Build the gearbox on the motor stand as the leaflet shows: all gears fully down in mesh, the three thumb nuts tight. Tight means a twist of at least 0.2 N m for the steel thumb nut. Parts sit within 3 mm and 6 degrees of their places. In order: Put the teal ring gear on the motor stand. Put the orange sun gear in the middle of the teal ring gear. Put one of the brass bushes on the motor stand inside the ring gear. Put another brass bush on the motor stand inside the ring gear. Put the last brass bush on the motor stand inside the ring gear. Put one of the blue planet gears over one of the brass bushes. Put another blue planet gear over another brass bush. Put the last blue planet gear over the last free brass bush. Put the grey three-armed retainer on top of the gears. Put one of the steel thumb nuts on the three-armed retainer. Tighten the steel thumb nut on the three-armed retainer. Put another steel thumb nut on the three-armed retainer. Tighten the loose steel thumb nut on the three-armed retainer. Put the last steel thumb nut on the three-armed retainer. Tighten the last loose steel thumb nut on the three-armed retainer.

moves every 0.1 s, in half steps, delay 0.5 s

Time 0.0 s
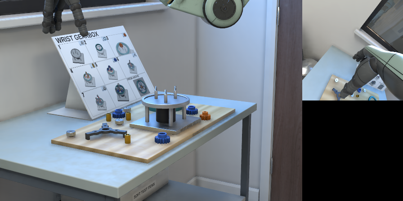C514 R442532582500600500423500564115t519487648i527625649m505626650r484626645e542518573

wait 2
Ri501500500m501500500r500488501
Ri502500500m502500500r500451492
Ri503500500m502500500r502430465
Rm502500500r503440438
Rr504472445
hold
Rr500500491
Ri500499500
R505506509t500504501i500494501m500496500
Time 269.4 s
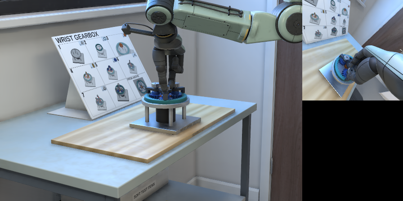C514 R509576609501600501526498597016t518539648i531574650m507574649r487551567e590529579

R501500502500474500500
R501500502500446500500t500500499i500501500m500501500
R502502499500422500500i500502500m500501500
R504500501500416500500t500497500i500504500m500504500
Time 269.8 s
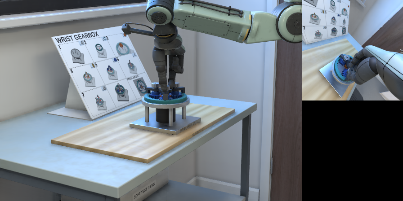C514 R508576609501600501525498597018t518538649i531575650m507574649r487551567e590529579

R504500501501420502500t500497500m500505500
R503500501499428503500m500503500
R502500499499434503500i500501500r500499504
R502500499501440502500t501499500i500501500r500499506
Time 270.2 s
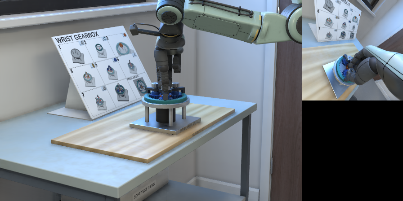C514 R508576609501600501488499599021t519536648i531576650m507576649r487551567e601530579

R502500499501444502500m501500500r500499507
R502502499498446501500r500499507
R501502502498448501500r500499506
R501500502500450500500r500499504
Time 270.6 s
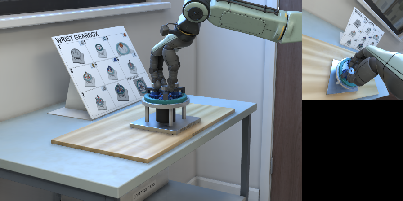C514 R509576610500600501437499578028t518533648i531579650m507580649r487551568e616530577

R501500502500450500500r500499502
R501500502499450503500r500499501
R500500500499448503500
R500498500500446500500
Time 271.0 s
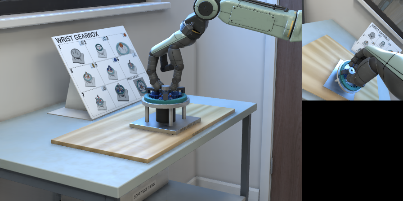C514 R509576610500600501411499545029t519532648i531580650m508580649r487549577e620529574

R501500502499442498500
R499500503497438499500
R499502503497432499500
R499502503499426498500
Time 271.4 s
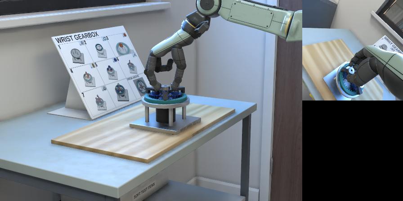C514 R509576610498600500400498508029t519532648i531580650m508580649r487548579e616530573

R501500502499416498500
R501500502499408498500
R498500501499412498500
R498500501499426496500
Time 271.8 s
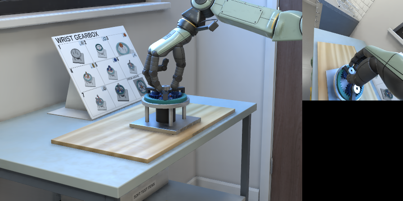C514 R509576610498600499408498462029t519532648i531580650m508580649r487548579e606530578

R500498500499448496500
R500498500499476498500
R502500499499494498500
hold
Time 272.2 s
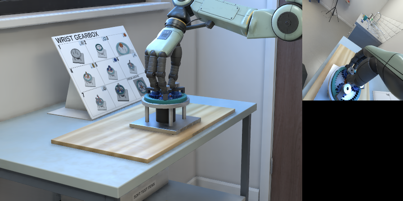C514 R509576610498600499450498413029t519532648i531580650m508580649r487548579e590529590

hold
Rt500502500i500497500m500498500
Rt500504500i500496500m500496500
Ri500496500
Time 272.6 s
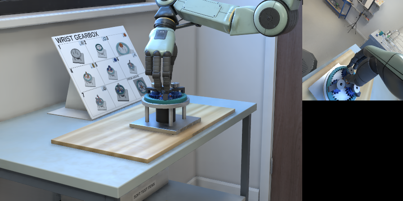C514 R509576610499600498472498404029t519532648i531580650m508580649r487548579e583527594

R500500500500504500500t500503500i500495500m500496500
R500500500500512500500t500503500m500496500
R502500499500526500500i500501500m500501500
R502500499502556499500t501504499i499497499m500498499
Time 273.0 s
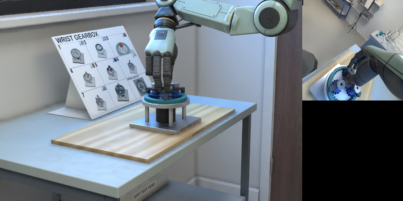C514 R509576610500600498472498404025t519534648i531578650m508578649r487548579e583527594

R502500499502584499500t502514496i499492497m499494497r500501497
R504500499501590502500t503523493i498487496m499489496r500500496
R501500497501588502500t503524491i498486495m499489495
R499500498501582502500m500488496r500500497
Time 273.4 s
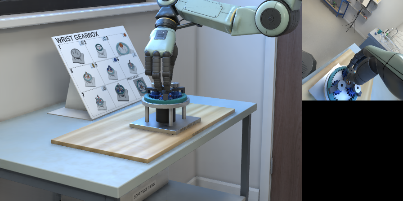C514 R509576610500600498462498407020t519536649i531575650m508576650r487548579e586528592

R499500498501574502500t504522492r500500497
R499500498503568501500i498487496m500489496r500500497
R499500498503562501500t504522493m499490496r500501497
R499500498503558501500t504521493i498489497m499491496r500501497
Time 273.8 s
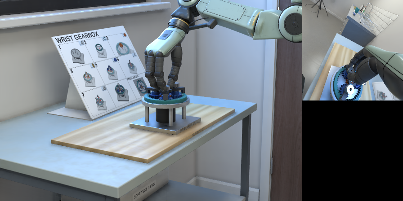C514 R509576610500600499414499449016t518539648i531574650m508574649r487548576e602530581

R499500498503554501500t504520494r500501497
R500500500501552502500t504518495i497490497m500492497r500501497
R500500500500550500500t503517495i498491497m500493497
R499500498502548499500t503516495i498491497r500501498
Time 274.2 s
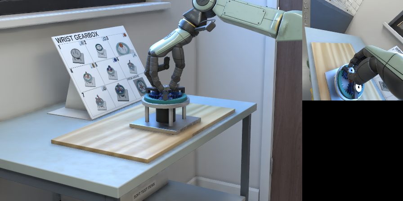C514 R509576610499600500400499499016t519539648i532573649m508573649r487549572e614530574

R499500498502550499500m499494497r500502499
R499500498500552500500t503515496m499494498
R498500501500554500500
R498500501502558499500t503515495
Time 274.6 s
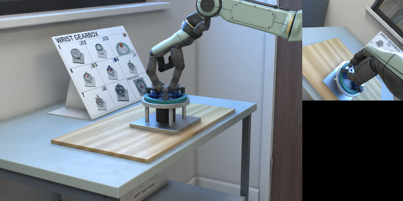C514 R509576610499600500408499538016t519538648i531574650m508573649r487550568e620529574

R497500499502562499500
R497500499500568500500
R498502501499574498500
R498502501499580498500
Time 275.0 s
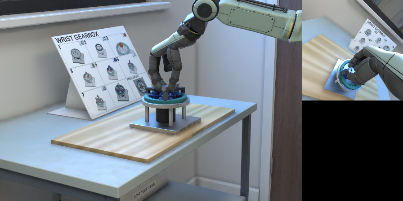C514 R509576610499600501430499571016t519538648i531573650m507573649r487552567e618530577

R498500501499578498500t503518495m500494497
R498500501499568498500
R498500501499548498500i498491497
R498500501499522498500
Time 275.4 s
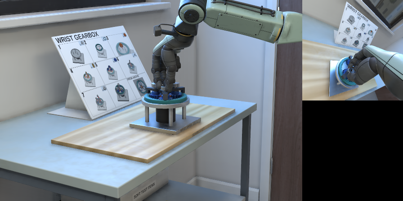C514 R509576609499600502474498597016t519538648i531573650m507573649r487552567e607530579

hold
hold
Rt502510498i499495499m500496499
R499500503499496498500t500501500i500499500m500499500
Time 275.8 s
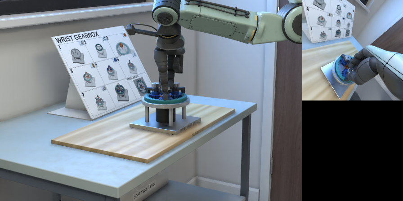C514 R509576609500600502523498597016t518538648i531573650m507573649r487552567e591529579

R501500502499488498500t500499500i500501500m500501500
R500502500500476500500
R500502500498448501500t500500499i500501500m500501500
R503502501498422501500i500501500m500501500
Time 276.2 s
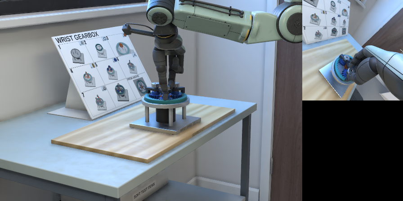C514 R509576609501600502525498597016t518538648i531573650m507573649r487552567e590529579

R504500501500416500500t500497500i500504500m500504500
R504498499501420502500t500497500
R502500499499428503500
R500500500499434503500t500499500i500502500r500498505
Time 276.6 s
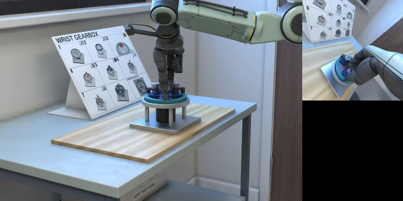C514 R508576609501600502504498600020t518536648i531575650m507575649r487552567e596530579

R500500500501440502500t501500500m501501500r500499506
R503500501501442502500r500499506
R503500501499446503500r500499506
R503500501498450501500m500501500r500498505
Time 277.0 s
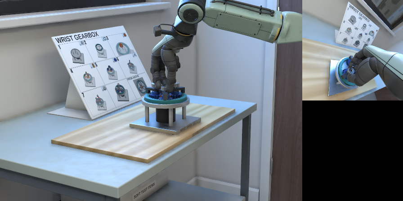C514 R509576609501600501446499584027t518532648i531578650m507579649r487552567e613530578

R500500500498450501500r500498505
R498500501499450503500
R501500502501450502500
R501500502500448500500
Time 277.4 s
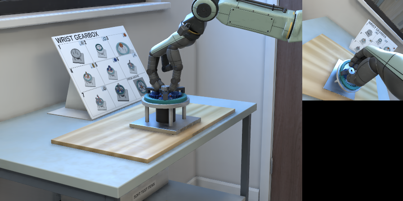C514 R509576610500600501415499553028t519532648i531580650m508580649r487550575e620529575

R501500502498446501500
R501500502497442499500
R499500503499436498500
R499500503499430498500
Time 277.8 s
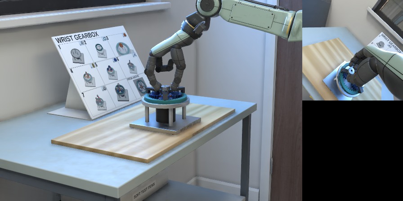C514 R509576610499600501402499517029t519532648i531580650m508580650r487548580e618529573

R500500500499424498500
R500500500499414498500
R499502503499406498500
R499500503497412499500
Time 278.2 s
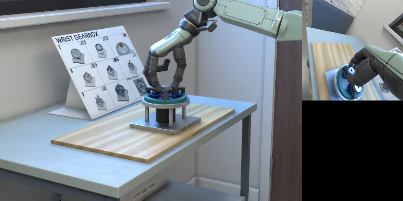C514 R509576610499600500404499473029t519532648i531580650m508580650r487548580e609530576

R498498501497428497500
R500500500499452496500
R502500499501478496500
hold
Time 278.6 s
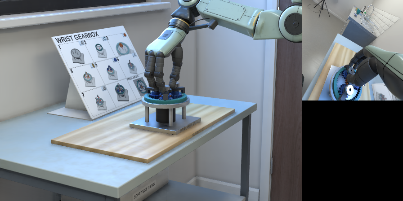C514 R509576610498600500439499421029t519532648i531580650m508580650r487548580e593529587

hold
R500500500500500500500
hold
hold
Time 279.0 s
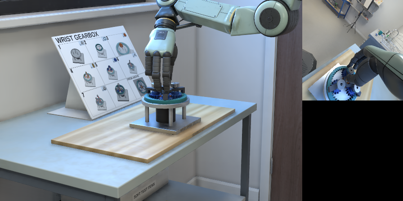C514 R509576610500600498473498404029t519532648i531580650m508580650r487548580e583527594

Rt500502500i500497500m500497500
R500500500500502500500t500503500i500495500m500496500
Ri500495500m500496500
R500500500501504502500t500503500i500495500m500496500
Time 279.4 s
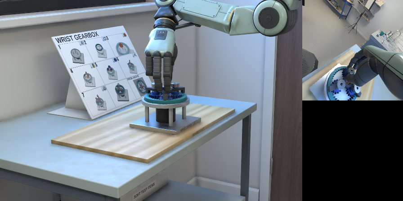C514 R509576610500600498473498404029t519532648i531580650m508580650r487548580e583527594

R500500500501512502500t500503501i500499500m500496500
R500500500500526500500m500499500
R502500499500556500500t500499500i499498500
R502500499500584500500t501508497i499493498m500496498r500500498
R504500499500592500500t502516495i498489497m500492497r500500496
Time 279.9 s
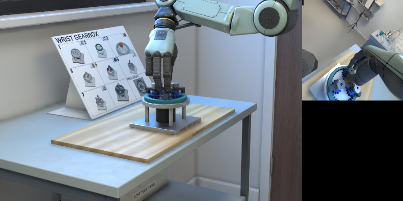C514 R509576610500600498472498404022t519535648i531576650m508577650r487548580e583527594

R502500499501588502500t502520494i498488496m499490496
R500500500501580502500t503519494m499490496r500500496
R500500500501572502500i498488496m499490496r500500497
R500500500503568501500i498489496r500500497
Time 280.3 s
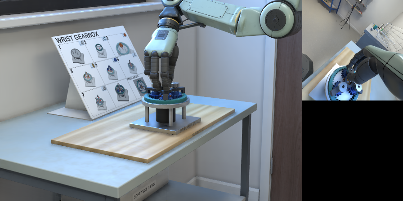C514 R509576610500600499443499418020t519536649i531575651m508575650r487548580e593529587

R500498500503562501500t503518495i498489497m500492497r500501497
R500500500501556502500t503517495i498490497r500501497
R500500500501554502500t503516495r500501497
R500500500502552499500i498491497m500493497r500501497
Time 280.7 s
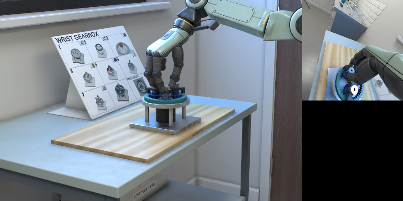C514 R509576610499600499405499468016t519538648i531573650m508574649r487548575e609530576

R499500498502550499500t502515496
R499500498501550502500t502514496m500494498r500501498
R500500500501550502500i498492497r500502499
R500500500500550500500t502513496
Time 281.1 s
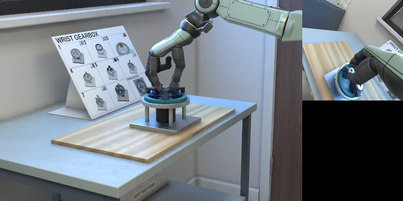C514 R509576610499600500401499514016t519538648i531573650m508573649r487549571e618529573

R500500500500552500500
R500500500500556500500
R498500501499562498500t502514496
R497500499499566498500
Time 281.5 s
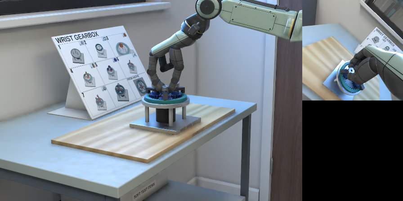C514 R509576610498600501414498550016t519538648i531573650m508573649r487551568e620529575

R497500499500572500500t503516495i499491497
R498500501499580498500
R498500501499580498500m499493497
R498500501499570498500
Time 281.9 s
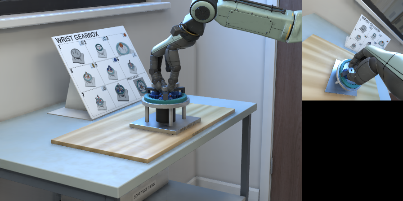C514 R509576610498600501441498581017t519538648i531573650m508573649r487552568e614530578

R498500501499552498500
R498500501499526498500
R498500501499508498500
hold
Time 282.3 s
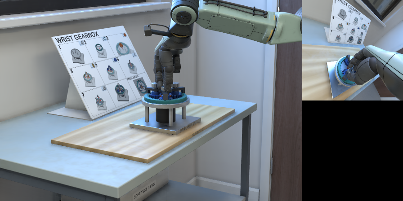C514 R509576609499600502495498600016t519538648i531573650m508573650r487552568e598530579

hold
Rt502511497i499494498m500496498
R500500500498496501500t500502500i500499500m500499500
R500500500498488501500t500499500i500501500m500501500
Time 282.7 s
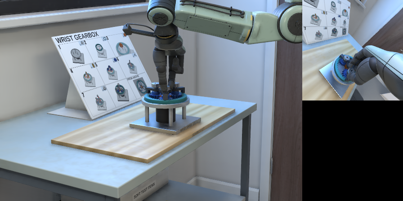C514 R509576609500600503526497596016t519538648i531573650m507573649r487552568e590529579

R500500500500474500500
R500500500500446500500t500499500i500501500m500501500
R502502499500422500500i500501500m500501500
R504500501500416500500t500497500i500504500m500504500
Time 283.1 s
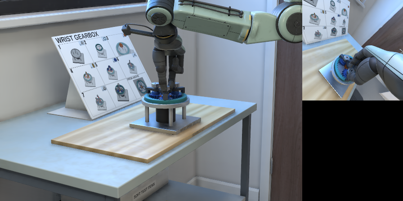C514 R509576609500600502525498597017t519537648i531573650m507574649r487552568e590529579

R504500501501420502500t500496500
R503500501501428502500t500497500i500504500m500504500r500499502
R500500500501436502500t500499500r500498506
R500500500499440503500i499502500m501501500r500497508
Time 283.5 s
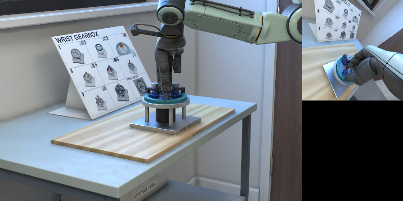C514 R508576609500600502487499599021t519535648i532575650m507575650r487552568e602530579

R502500499499444503500t501500500r500498508
R503500501499448503500r500499506
R501500502499450503500
R501500502500452500500
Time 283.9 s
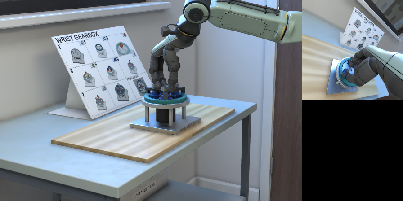C514 R509576610500600502437499578028t519532648i531579650m507580650r487551570e616530577

R500500500500450500500r500500501
R500500500500450500500
R501500502500448500500
R501500502498446501500
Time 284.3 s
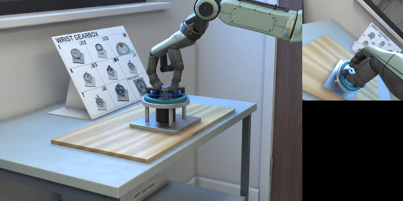C514 R509576610499600501411498546029t520532648i531580650m508580650r487549579e620529574

R501500502498444501500
R499500503500440500500
R501502502499432498500
R501500502499426498500
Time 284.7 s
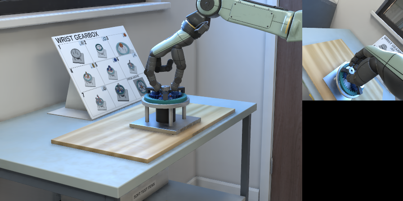C514 R509576610499600501400498509029t520532648i530580650m508580650r487549580e616530573

R499500503499418498500
R499500503499408498500
R498500501499410498500
R498500501499424496500
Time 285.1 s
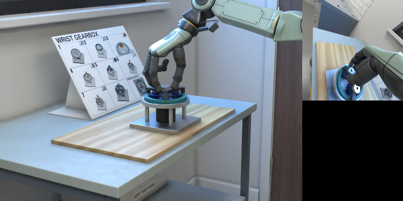C514 R509576610498600500407498463029t520532648i530580650m508580650r487549580e607530578

R500500500499446496500
R500498500499474498500
hold
R502500499
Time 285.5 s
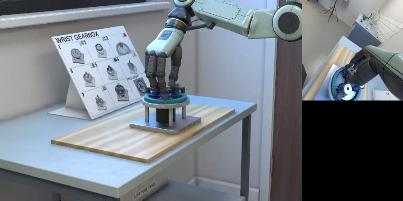C514 R509576610498600499449498414029t520532648i530580650m508580650r487549580e590529590

hold
Rt500502500i500497500m500497500
R500500500501500497500t500504500i500495500m500495500
Ri500495500m500495500
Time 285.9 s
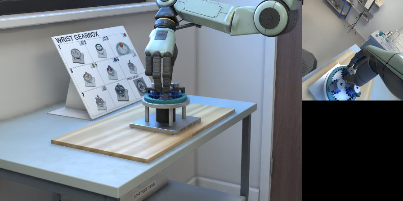C514 R509576610499600498472498404029t520532648i530580650m508580650r487549580e583527594

R500500500500502500500t500504500i500495500m500495500
R500500500500506500500t500503500i500496500m500501500
R500500500500514500500t500503501i500500499m500501500
R503502501500534500500t500506498i499496498m499495498r500500499
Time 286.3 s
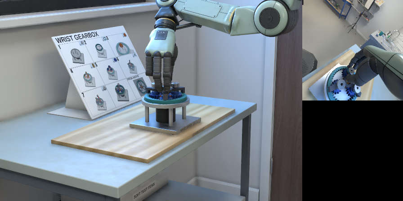C514 R509576610500600498472498404025t520534648i531578650m508577650r487549580e583527594

R502502499500566500500t501514495i499492497m499490496r500500496
R502500499500588500500t502517494i498489497m499489496
R502500499503592501500t502518494i498489497m500490496r500500496
R501500497503586501500t503522492i498487496m500489495r500500497
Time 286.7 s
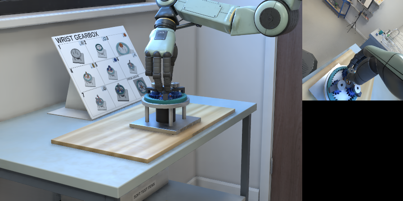C514 R509576610500600499467499406020t520536649i531575650m508577650r487549580e584527593

R502498499501578502500r500500497
R502500499501574502500t503522493i498489497m500489496r500500497
R501500497503566501500t503520493r500501497
R501498497503560501500
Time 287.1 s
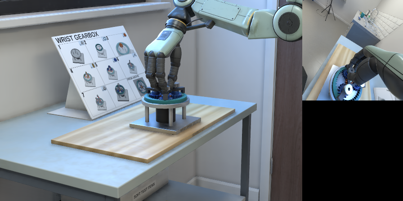C514 R509576610500600499420499440016t519538648i531574650m508574649r487549576e599530583

R499500498503556501500t503518494i498489496m499491496r500501497
R499500498502554499500t503517495i498490497r500501497
R499500498502552499500t502516495i498491497m499492497
R500500500503550501500m500493497r500501498
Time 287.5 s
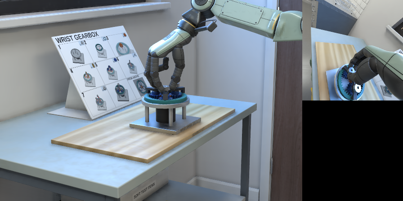C514 R509576610499600499400499491016t519539648i531574650m508574650r487549572e612530574

R500500500501548502500r500501499
R500500500500550500500t502516495
R500500500502552499500
R499500498502556499500
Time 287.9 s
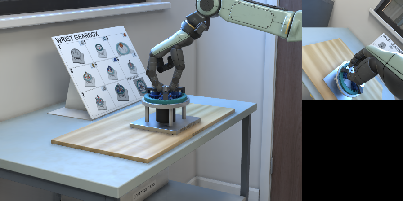C514 R509576610500600500406499533016t519538648i531573650m508573649r487550568e619529573

R499500498500558500500
R498500501500564500500
R498500501499570498500
R498500501499576498500
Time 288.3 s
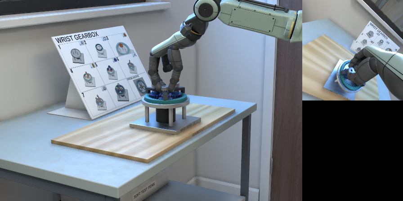C514 R509576610499600501425498566016t520538648i531574650m508573649r487551567e619529576

R498500501499580498500
R498500501499576498500
R498500501499564498500
R498500501499540498500t502517495
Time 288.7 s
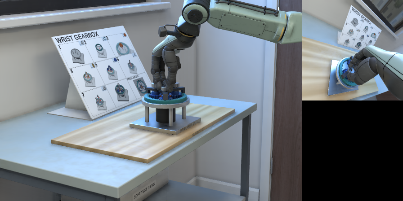C514 R509576609499600502465498593016t520538648i531574650m508573649r487551567e609530579

hold
hold
Rt503516495m500494498
R501500502499498498500t501507498i499496499m500497499
